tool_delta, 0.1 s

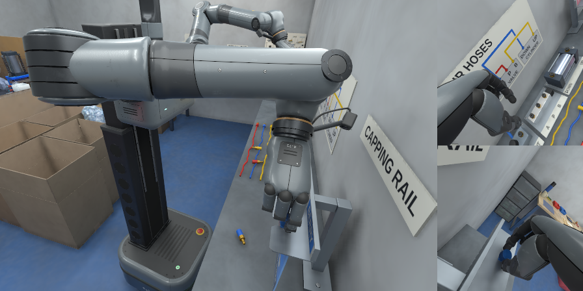R 124 300 267, 0 100 -1, -30 -1 -95, 5, tips 15 31 123, 25 60 125, 6 45 63, -14 42 56. L 279 217 938, -1 100 0, -75 -1 67, 13, tips 17 -26 124, 25 -67 125, 6 -44 75, -13 -40 67. Base. Camera 1358, 2 51 86, 100 -3 0

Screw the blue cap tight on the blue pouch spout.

R500500500501499512495t508518494i499484493m500500501r500500500 L500500500500500500499t500500500i500500500m500500500r500500500
